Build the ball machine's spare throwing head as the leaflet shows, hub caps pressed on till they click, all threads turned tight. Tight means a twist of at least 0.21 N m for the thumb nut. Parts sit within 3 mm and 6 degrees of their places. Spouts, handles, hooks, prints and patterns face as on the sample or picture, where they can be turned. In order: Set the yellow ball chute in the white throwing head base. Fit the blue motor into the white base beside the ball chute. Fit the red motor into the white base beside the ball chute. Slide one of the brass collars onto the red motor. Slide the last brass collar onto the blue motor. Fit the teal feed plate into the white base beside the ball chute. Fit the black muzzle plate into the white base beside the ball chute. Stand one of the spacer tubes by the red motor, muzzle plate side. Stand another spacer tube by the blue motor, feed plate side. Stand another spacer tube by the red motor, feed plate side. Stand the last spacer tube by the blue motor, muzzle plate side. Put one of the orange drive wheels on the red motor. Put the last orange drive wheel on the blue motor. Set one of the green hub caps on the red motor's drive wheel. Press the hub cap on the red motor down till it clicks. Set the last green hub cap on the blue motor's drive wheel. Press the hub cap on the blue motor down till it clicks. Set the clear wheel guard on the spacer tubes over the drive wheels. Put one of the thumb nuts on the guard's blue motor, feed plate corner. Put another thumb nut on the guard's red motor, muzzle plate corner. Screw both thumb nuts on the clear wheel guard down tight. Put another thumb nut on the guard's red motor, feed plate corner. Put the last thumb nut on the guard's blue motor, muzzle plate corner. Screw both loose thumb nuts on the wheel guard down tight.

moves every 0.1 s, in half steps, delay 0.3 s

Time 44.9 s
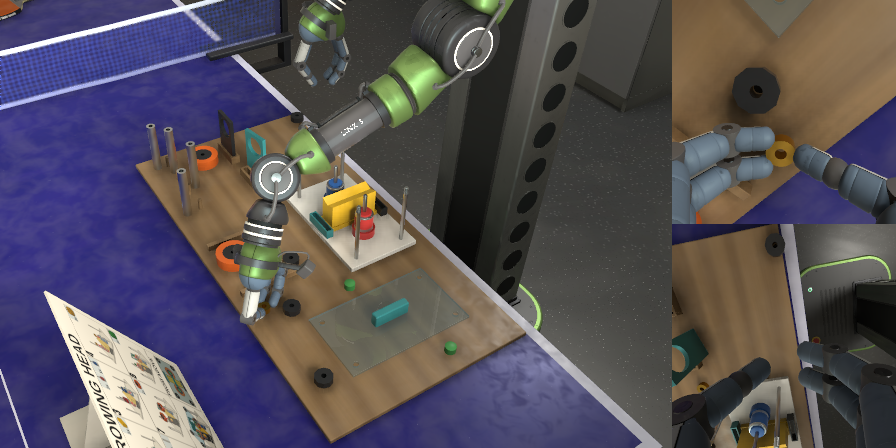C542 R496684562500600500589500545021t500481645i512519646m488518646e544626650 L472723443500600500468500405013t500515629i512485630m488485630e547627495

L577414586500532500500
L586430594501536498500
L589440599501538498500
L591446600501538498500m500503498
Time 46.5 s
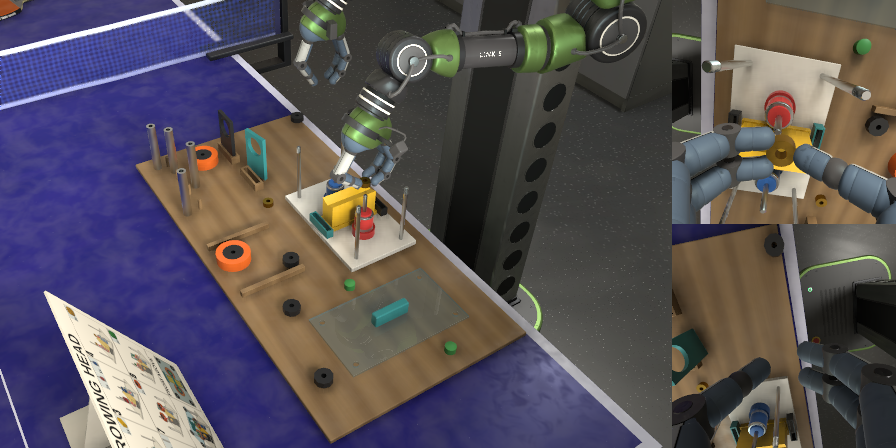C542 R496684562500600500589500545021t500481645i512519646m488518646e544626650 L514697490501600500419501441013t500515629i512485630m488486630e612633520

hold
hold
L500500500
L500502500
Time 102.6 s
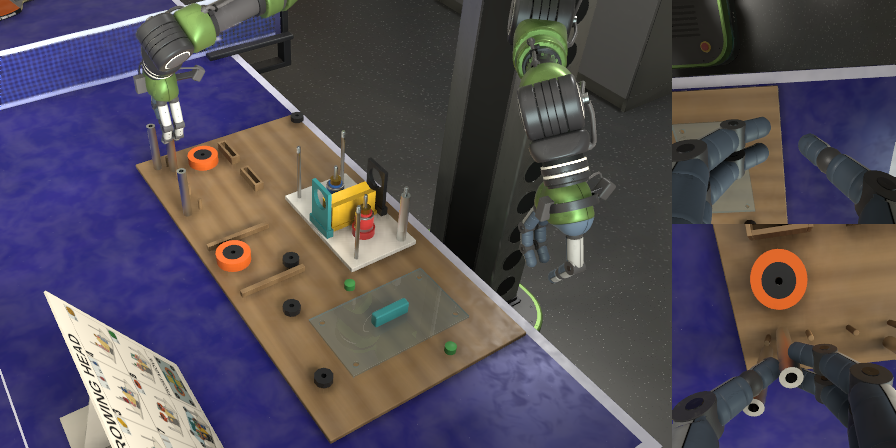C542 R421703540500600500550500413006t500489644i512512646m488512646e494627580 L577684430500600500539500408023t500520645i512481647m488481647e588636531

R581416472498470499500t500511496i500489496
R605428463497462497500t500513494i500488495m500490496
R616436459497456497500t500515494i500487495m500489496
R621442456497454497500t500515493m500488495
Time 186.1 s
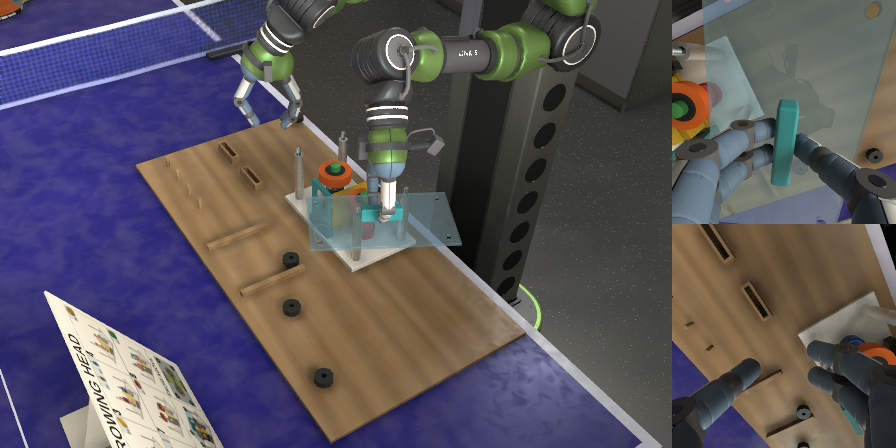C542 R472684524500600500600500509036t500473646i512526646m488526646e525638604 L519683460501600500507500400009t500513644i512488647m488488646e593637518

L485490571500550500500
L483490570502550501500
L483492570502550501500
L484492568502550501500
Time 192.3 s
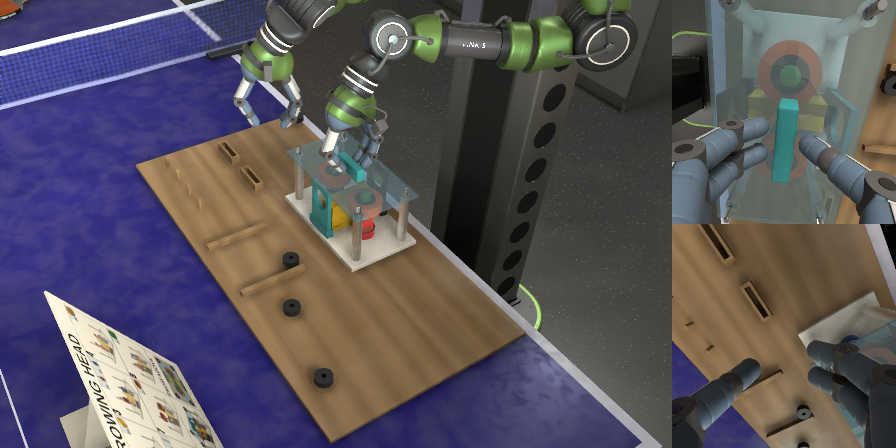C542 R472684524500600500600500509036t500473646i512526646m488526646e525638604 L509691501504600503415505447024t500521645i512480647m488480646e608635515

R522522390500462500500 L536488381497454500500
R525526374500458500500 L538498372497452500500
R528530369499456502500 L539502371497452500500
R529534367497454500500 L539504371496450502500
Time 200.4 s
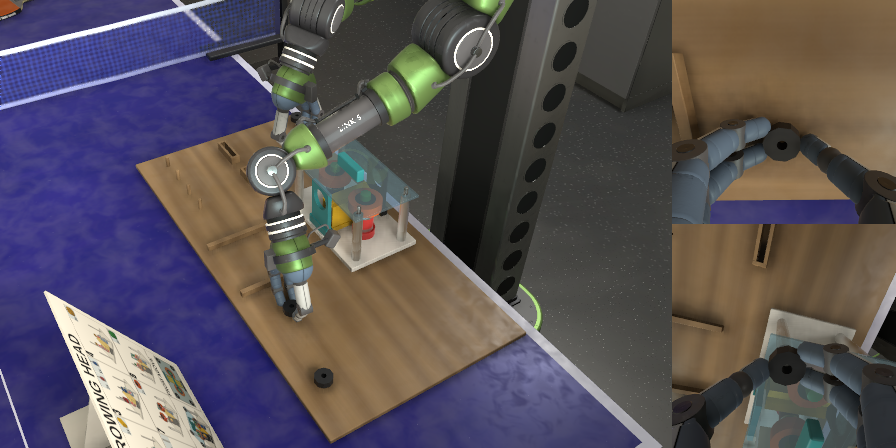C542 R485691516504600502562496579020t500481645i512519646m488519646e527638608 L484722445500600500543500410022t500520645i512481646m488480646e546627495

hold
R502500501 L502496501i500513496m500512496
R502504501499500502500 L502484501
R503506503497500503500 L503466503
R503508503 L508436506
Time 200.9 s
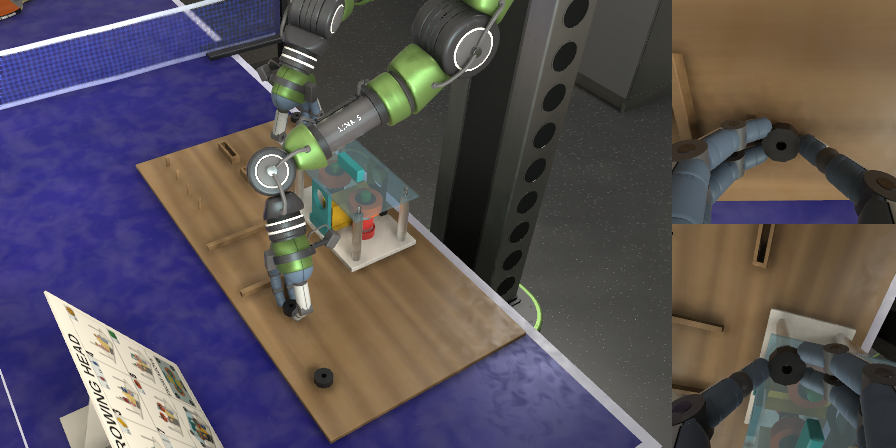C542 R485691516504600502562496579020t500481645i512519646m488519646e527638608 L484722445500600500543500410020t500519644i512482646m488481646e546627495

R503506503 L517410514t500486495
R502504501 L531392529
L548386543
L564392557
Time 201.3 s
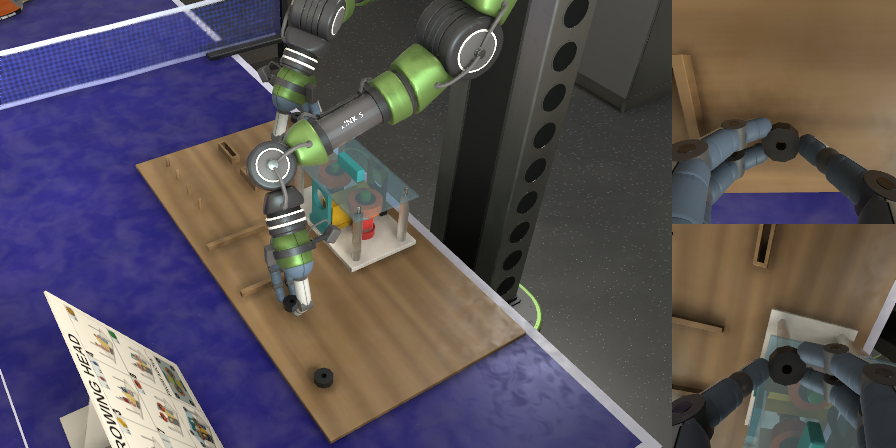C542 R485691516503600502562497578020t500481645i512519646m488519646e527638609 L484720445500600500543500410020t500519644i512482646m488481646e548628496

L579402567503500500500t500487495i500512495
Rt500514495i500490497m500486494 L590416576
L598428583
L602440587503500500500
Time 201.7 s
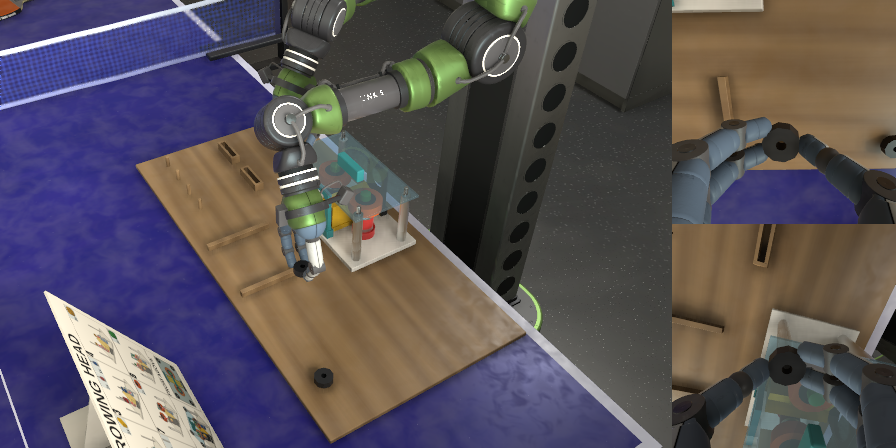C542 R485692516503600501562497579020t500481645i512519646m488519646e527638609 L490701450499600499543500410020t500519644i512482646m488481646e560634502

L604448591
L605454592503500500500t500486495i500513496m500513496
L605456592503500500500
L605464589
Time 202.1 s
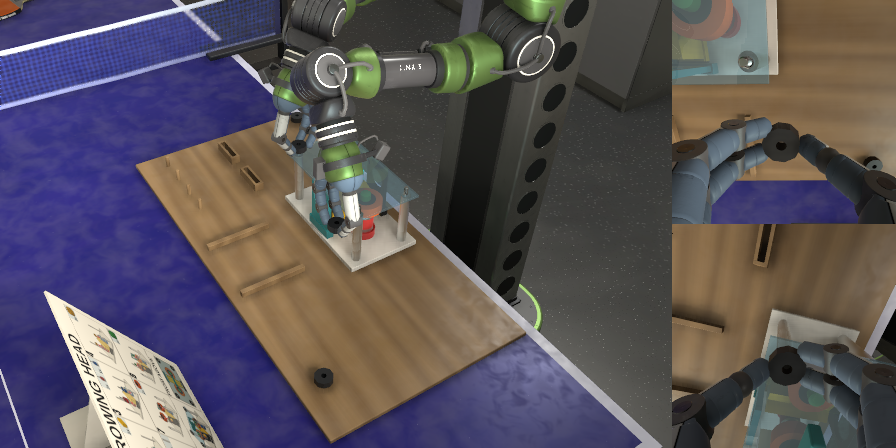C542 R485692516503600501562497579020t500481645i512519646m488519646e527638609 L504689462499600500543501410020t500519644i512482646m488481646e577637511

L602476587503500500500
L585504572
L564530554
L538542532
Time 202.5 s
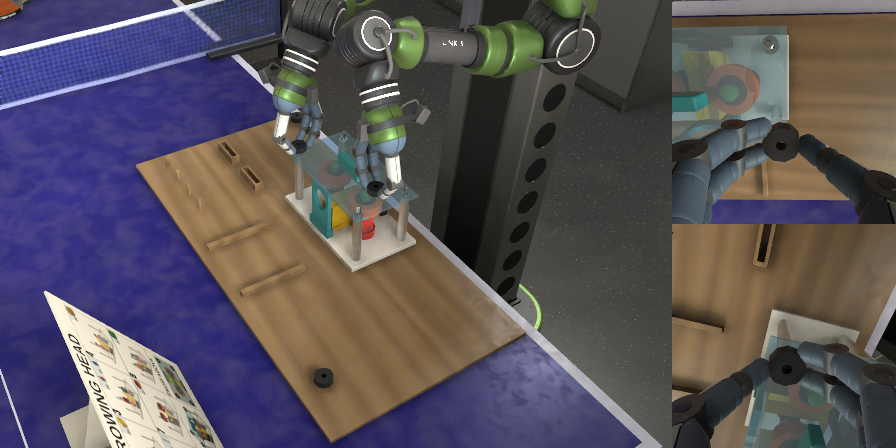C542 R485692516503600501562497579020t500481645i512519646m488519646e527638609 L520682476499600501543502410020t500519644i512482646m488481646e595637517

L520540517
L508526506t500487496i500512496m500512496
L505514504
hold
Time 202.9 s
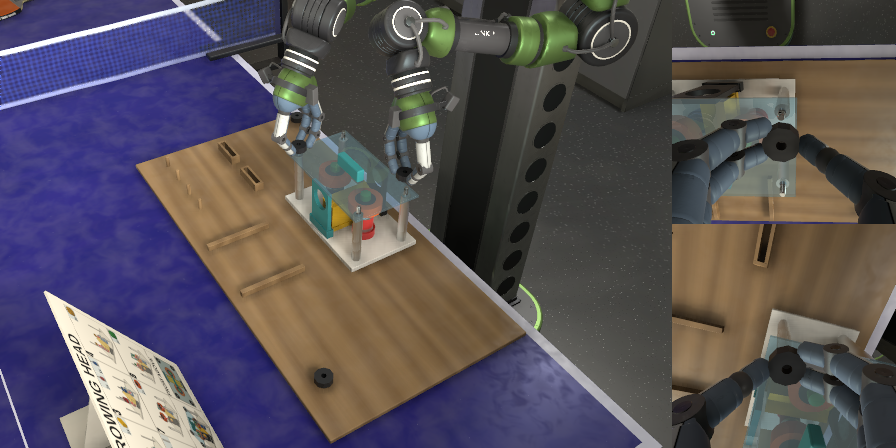C542 R485692516503600501562497579020t500481645i512519646m488519646e527638609 L532685486499600502543502410020t500519644i512482646m488481646e609634519

Lt500487495m500511496
Lt500488495i500511496m500510496
Lt500489496
hold
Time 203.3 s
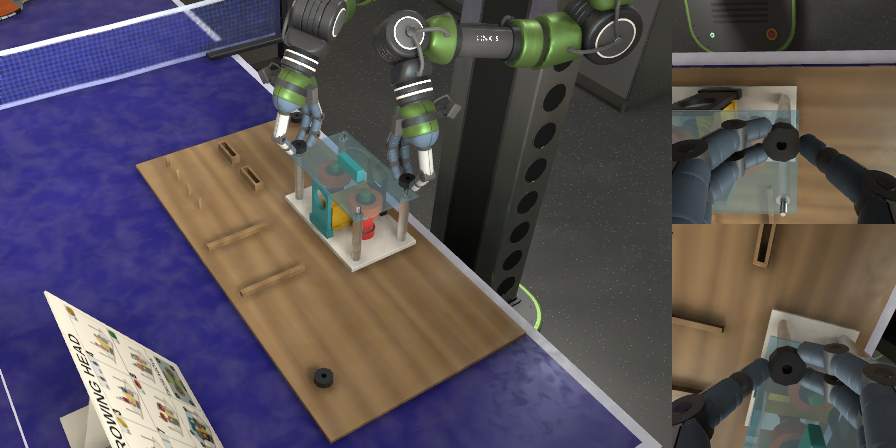C542 R485692516503600501562497579020t500482645i512519646m488519646e527638609 L533688486499600502543503410021t500519645i512482646m488481646e610634519

L500500503t500487495m500511496
L500502503
L500506503t500486495i500512496m500512496
L500508503
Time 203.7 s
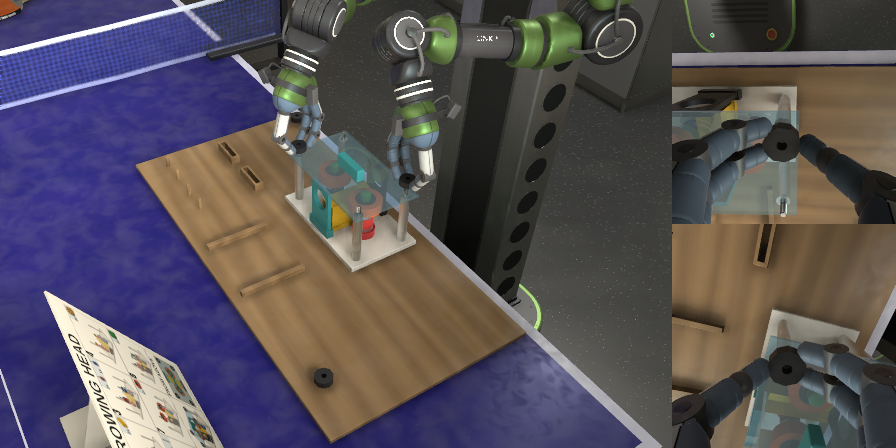C542 R485692516503600501562497579020t500482645i512519646m488519646e527638609 L533688486499600502543503410021t500519645i512482646m488481646e610634519

L502508501
L502508501
L502506501
L502504501
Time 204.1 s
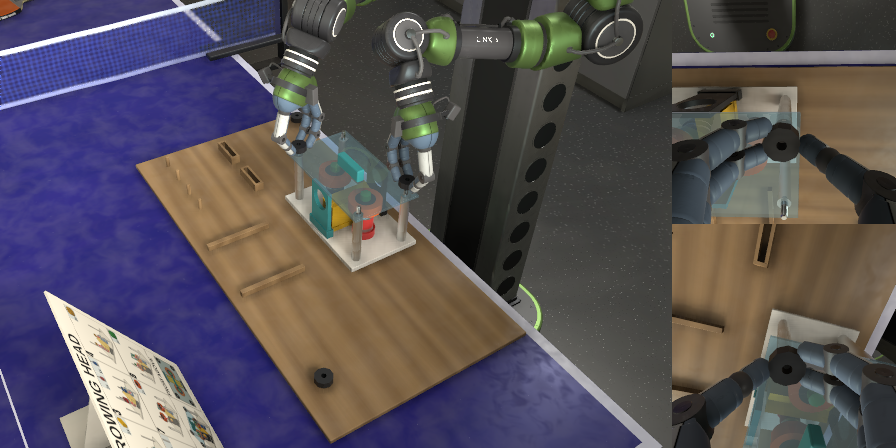C542 R485692516503600501562497579020t500482645i512519646m488519646e527638609 L533689487499600502543503410021t500519645i512482646m488481646e610634519

hold
hold
hold
L500504500
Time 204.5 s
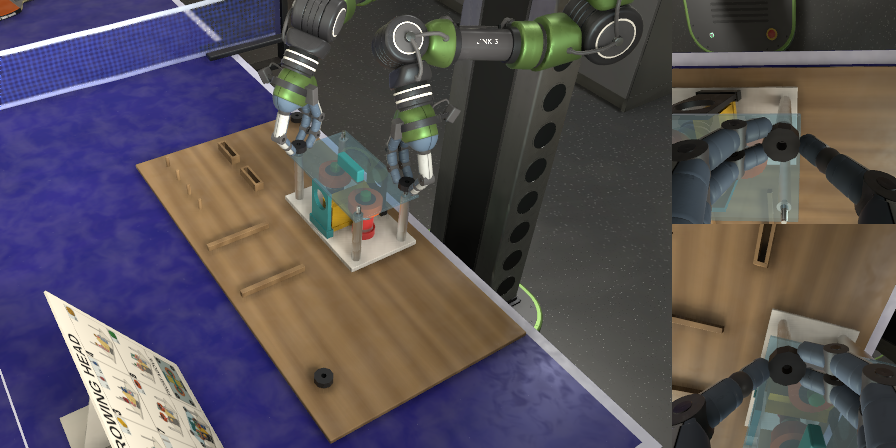C542 R485692516503600501562497579020t500482645i512519646m488519646e527638609 L533690487499600502543503410021t500519645i512482646m488481646e610634519

L500506500
L500508500501500498500
L502508501
hold
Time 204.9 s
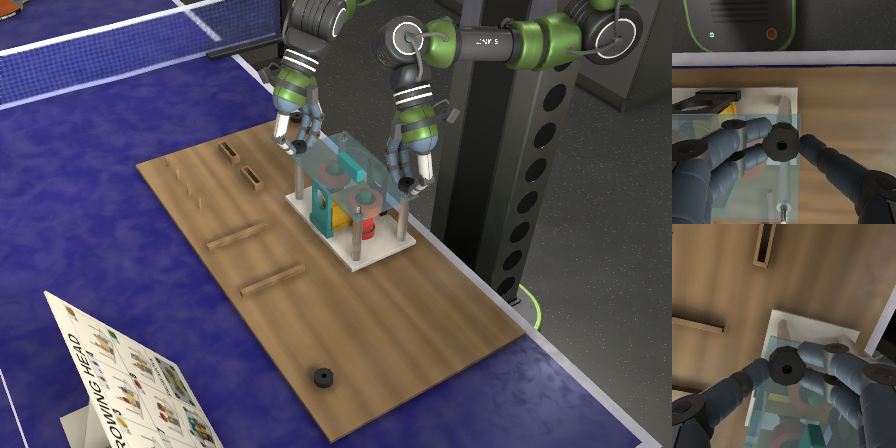C542 R485692516503600501562497579020t500481645i512519646m488519646e527638609 L533691487499600502543503410021t500519645i512482646m488481646e610634519

hold
hold
hold
hold
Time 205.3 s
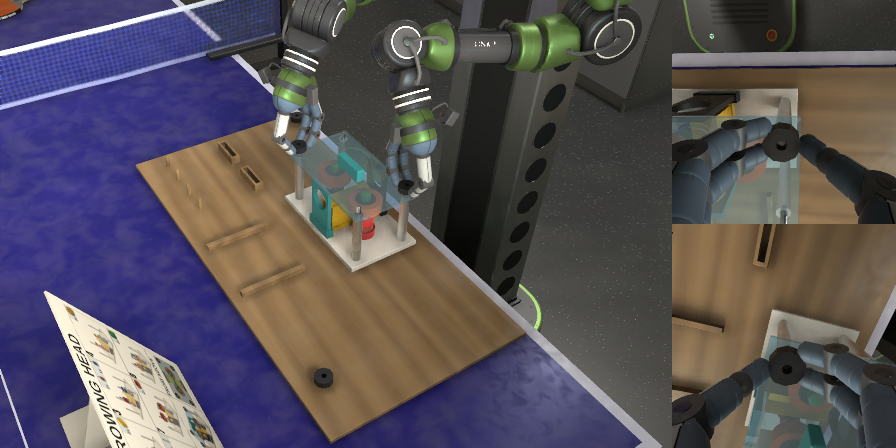C542 R485692516503600501562497579020t500481645i512519646m488519646e527638609 L533692487499600503543503410021t500519645i512482646m488481646e610634519

R502500504500544503500t500512496i500492498m500488496 L500500500497538500500t500490497i500510497m500509497
R502500504502586504500t500511496i500493498m500489496 L499500502496576502500t500492498i500508497m500507498
R500500506500622506500t500510497i500494499m500490496 L499500502494610500500t500494498i500507497m500506498
R502500504498638506500t500509497i500495499m500491497 L499500502494622500500t500494499i500506498m500505499
R502500504498644506500 L499500502496628502500t500495499
R500500503499644504500t500509497i500496499m500492497 L499500502497628503500
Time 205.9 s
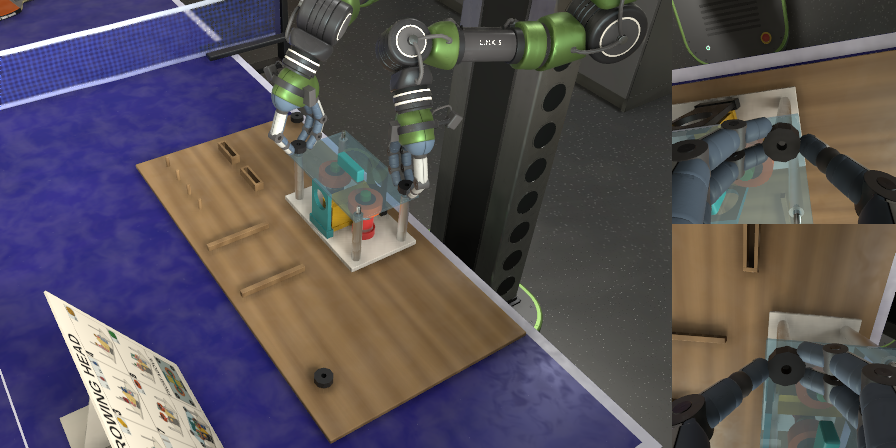C542 R485692516502600501579497561021t500481645i512519646m488519646e527638608 L532692487500600502523502403021t500520645i512482646m488481646e612633519

R500500503500642503500i500497499 L500500503499626502500i500505499m500504499
R500500503502636501500t500507498m500494498 L500500503499620502500t500496499i500504499m500503499
R500500503502608501500t500503499i500499500m500497499 L499500502497596503500t500498500i500501500m500501500
R500500503502572501500t500499500i500501500m500501500 L500500500499564504500t500499500i500499500m500499500
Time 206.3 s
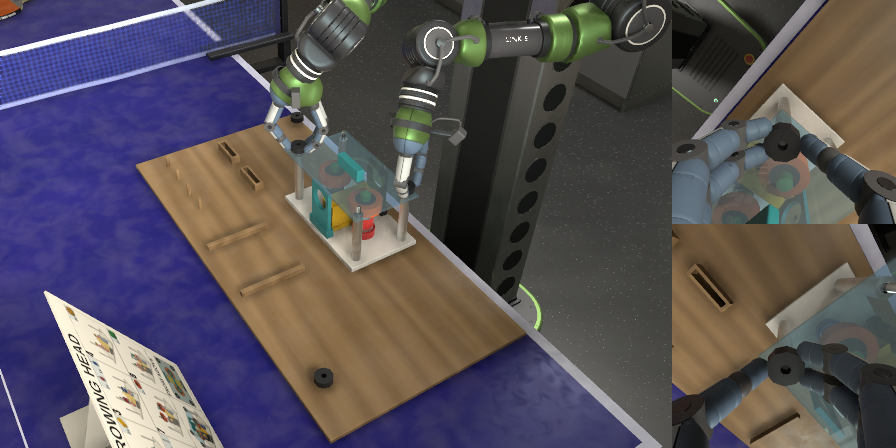C542 R485692516501600499600499490021t500480645i512519646m488518645e525637600 L532692487501600501457501410022t500521645i512482646m488482646e622630522

R500500503502514501500t500498500i500502500m500502500 L500500500500510503500t500501500i500498500m500498500
R500500503500460500500t500497500i500503500m500503500 L502502501502460501500t500503500i500497500m500496500
R499500502501418498500t500496500i500504500m500503500 L502502501500420500500t500504500i500496500m500495500
R500500500500388500500 L500500500499388502500i500496500
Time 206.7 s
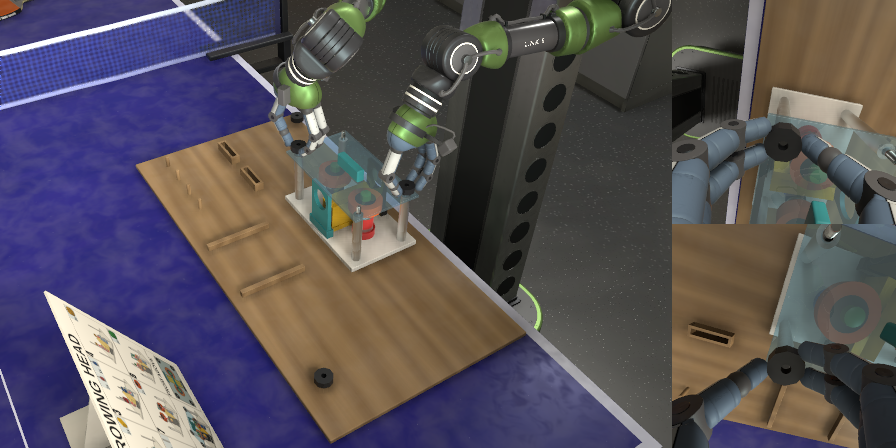C542 R485692516500600499580500440024t500479645i512520646m488520646e522636590 L532692487501600500419501441024t500522646i512481646m488481646e625627530

R500498500500368500500 L498498499497368500500t500502500m500498500
R502498501499356502500t500498500i500502500m500502500 L498496499496354502500i500498500
R502498501499350502500m500502501 L498496499496348502500i500498500m500499500
R502498501497350503500 L500496500496348499500
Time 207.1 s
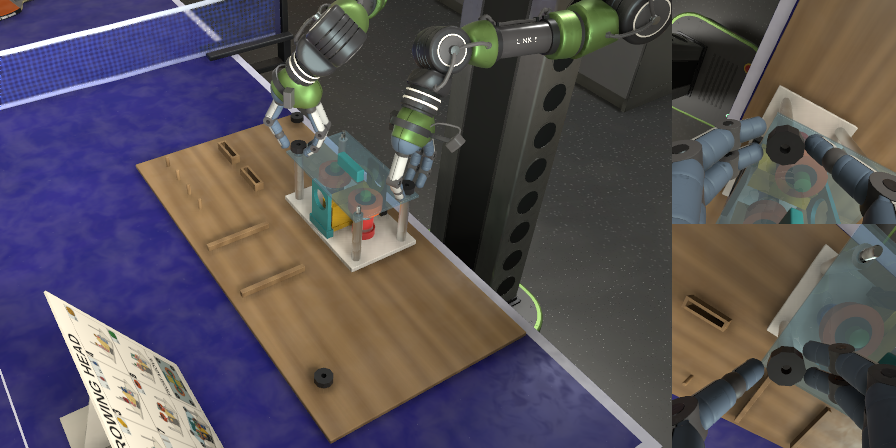C542 R485692516501600500597499477031t500475645i512523646m488523646e523637594 L533693487501600502450502414032t500526646i512477646m488476646e624628526

R500498500497356503500t500502501i500498501m500498501 L500496500498354499500t500496499i500503500m500502500
R498496499497388503500t500504500i500496500m500496500 L502498501500386497500t500494499i500504500m500504500
R496496499496430502500t500504500i500496500m500495500 L502498501500428497500t500495500i500504500
R497498500497500503500m500498499 L502498501500498497500t500499500i500500501m500501500
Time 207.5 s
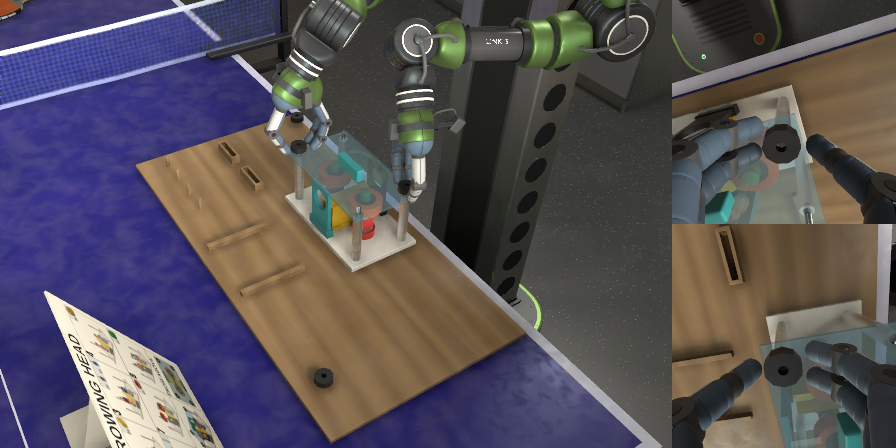C542 R486692516501600501584498554034t500474645i512525646m488525647e526638606 L533692486499600500527501404034t500526646i512475646m488475646e615633519

R500500503499564502500m500499500 L502498501500560500500t500494498i500505499m500504499
R502500504500612500500t500506498i500495499m500495499 L502500501500608500500t500486495i500512496m500511497
R502498501499636502500t500515494i500489496m500488496 L502500501500634500500t500484493i500514495m500512496
R499498502499646502500 L500498503500644500500t500487495i500511496m500510497
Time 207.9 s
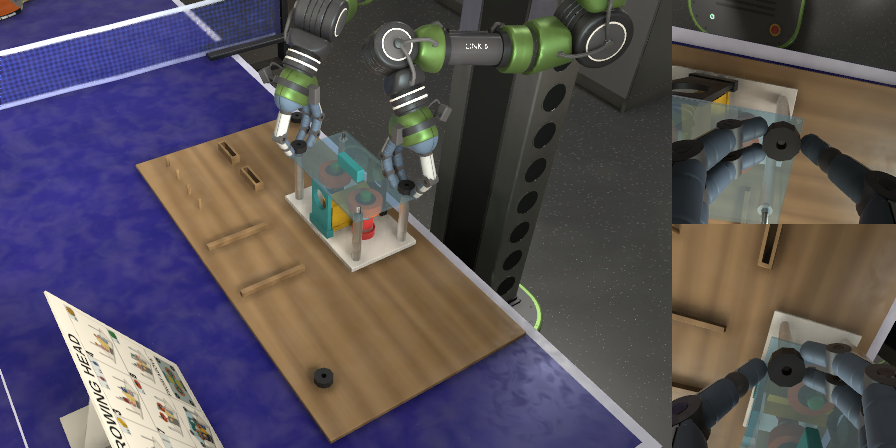C542 R485692516500600500562500578026t500478645i512521646m488521646e528638610 L532692486500600500557500418026t500521645i512478647m488479646e606635518

R499496502500648503500t500515494i500492497m500489496 L500498503500648500500t500486495i500512496m500511497
R500496503500644503500t500515495i500492498 L500498503499640502500
R500496503500634503500i500491497m500488496 L502498504499632502500
R500496503500616503500t500509497i500494498m500493498 L500498503497614503500t500491497i500507498m500506498
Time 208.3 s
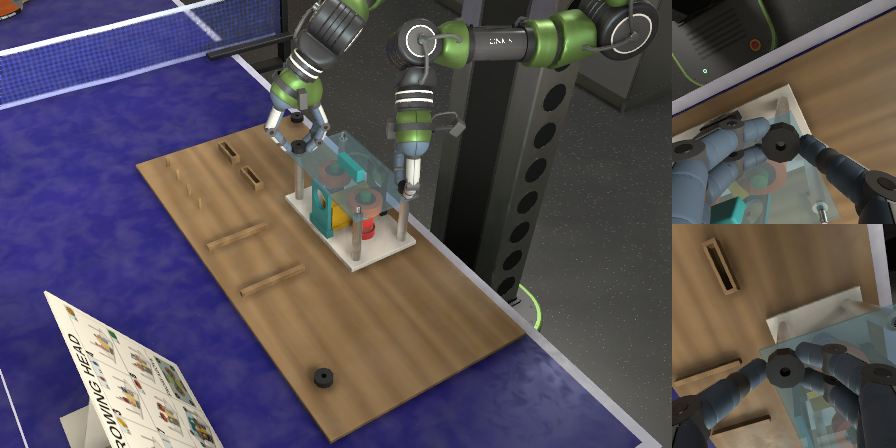C542 R485693516501600500596499529021t500480644i512517645m488518646e526638604 L532692486501600501502501400021t500519644i512481646m488481646e616632520

R500496503502584501500t500501500i500499500m500499500 L500498503497584503500t500498500i500501500m500501500
R500496503502540501500t500498500i500501500m500501500 L502498501499540504500t500501500i500498500m500498500
R499496502500482500500t500497500i500502500m500502500 L502498501500482503500t500502500i500497500m500497500
R500498500500434500500t500497499i500502499m500502499 L503498500500436503500t500503500i500496500m500496500
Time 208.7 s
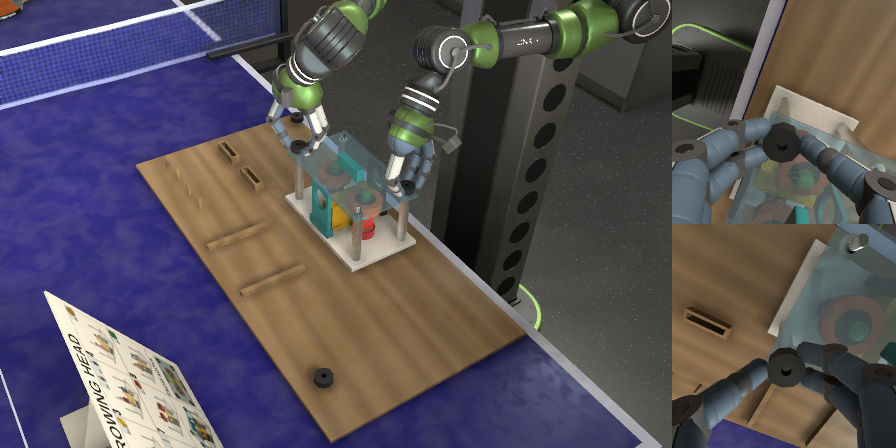C542 R485693517500600499590499457021t500480644i512518645m488519646e523636593 L532692487502600501436502424021t500519644i512481646m488482646e624628527

R500498500500396500500 L502498501499398502500i500497500
R500498500500372500500t500499500m500501500 L500498500497376500500t500501499
R502500501499360502500i500502501m500502501 L500498500497362500500
R502498501499354502500t500499501i500503501m500502501 L498496499497354500500
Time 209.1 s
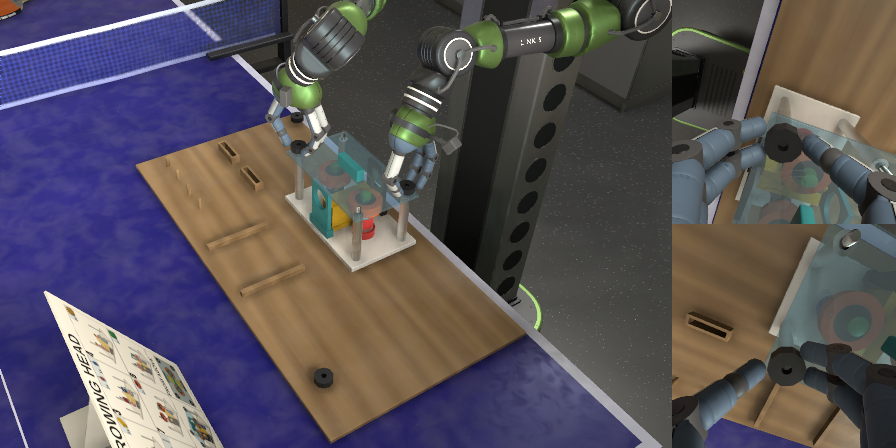C542 R485692516500600500591500458028t500477644i512521645m488522646e523636592 L532692487501600501436501423029t500523645i512477646m488478646e625628528

R502498501499352502500t500498501i500503501m500502500 L500496500497354500500t500501501i500499500m500499500
R500498500497354503500t500498501i500501501m500499500 L500498500498356499500t500503501i500500501
R497498500497380503500t500503501i500496501m500496500 L502498501498380499500t500498501i500504500m500504500
R497498500495416503500 L502498501498416499500
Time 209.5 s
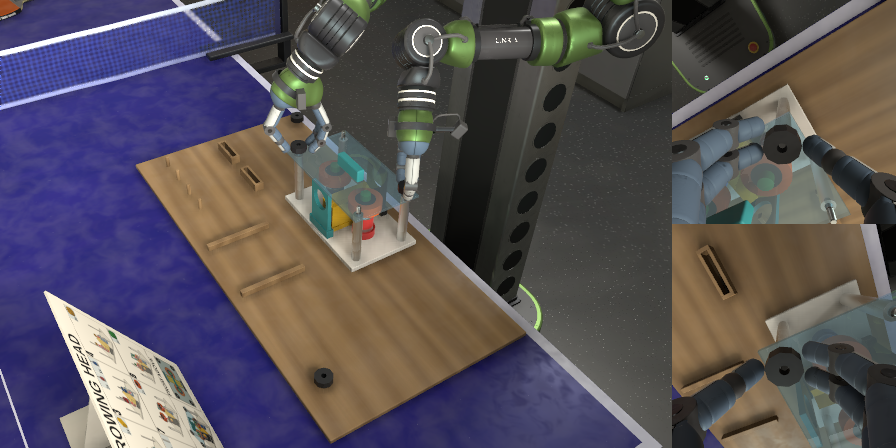C542 R485692516501600501598499521030t500476644i512523646m488524646e525637603 L533692487500600501493501400030t500523644i512476646m488477646e618631520

R497496500496480502500t500504500i500496500m500496500 L502498501500478497500t500496501i500504500
R500498503499546502500t500504499i500496499 L502498501501544498500t500498499i500503499
R500498503500598500500t500509497i500492498m500493498 L502500501501596498500t500490496i500509497m500507498
R502498501500630500500t500509497m500492498 L502500501500628500500t500487495i500511496m500510497
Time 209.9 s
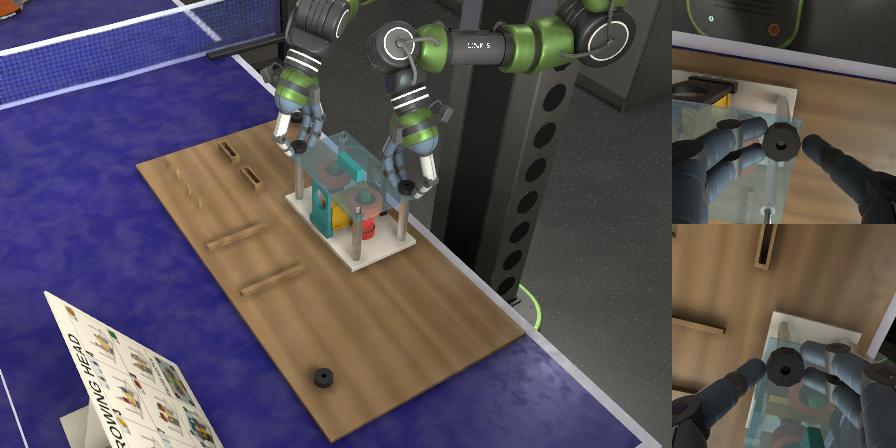C542 R485692516500600500559500580026t500477646i512521647m488521646e528638610 L532692486500600500560500420027t500522645i512479647m488479646e607635518

R502498501499644502500t500509497i500494498m500492498 L499498502500642500500t500487495i500512496m500510496
R500498500500648503500t500509497 L500498503499646502500t500486495i500513496m500511496
R499498502500646503500 L500498503499644502500t500485494i500514495m500512496
R499496502500638503500t500510497 L500498503500634503500
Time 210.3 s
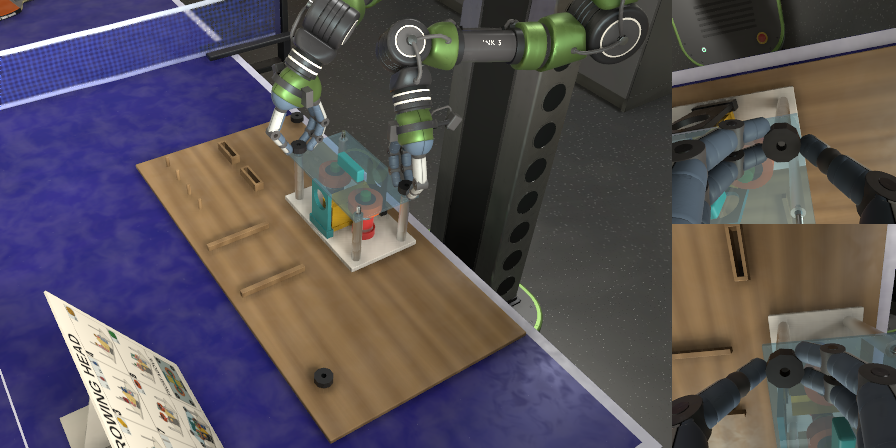C542 R485692516501600500585499553022t500479645i512517646m488519646e527638607 L532692486500600501527501404022t500520644i512481646m488481646e612633519

R499496502500624503500t500507498i500496499m500494498 L500496503500622503500t500488496i500510497m500509497
R499496502502594501500t500502499i500498499m500498499 L499496502499592504500t500496499i500503499m500503499
R499496502502562501500t500499500i500501500m500501500 L499496502497562503500t500501500i500499500m500499500
R499496502500534500500t500497500i500501500m500501500 Lt500502500i500497500m500497500
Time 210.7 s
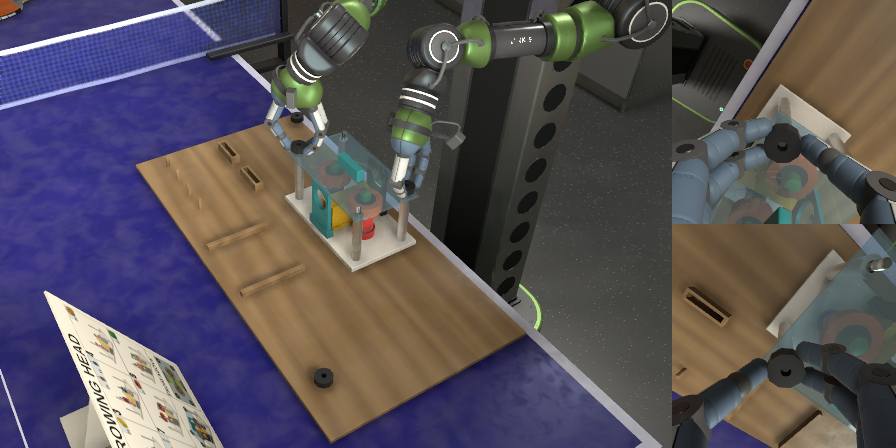C542 R485693517501600499597499478022t500480645i512518646m488520647e524637597 L532692487502600501453502412021t500520644i512482646m488482645e623629524

R500498500t500496500i500502500m500502500 L500498500499516502500t500503500i500497500m500496500
Rt500496500i500502500m500502500 L500498500500506503500m500497500
Rt500498500 Lt500501500
Ri500502499 Lt500501500i500497500m500498500
